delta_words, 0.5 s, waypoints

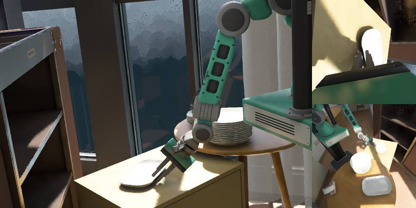R -57 654 1423, -65 71 28, -65 -71 28, 13. Camera 1234, -3 26 96, 100 10 0

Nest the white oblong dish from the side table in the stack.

R left 4 down 5 away 2 ccw 1 close 13
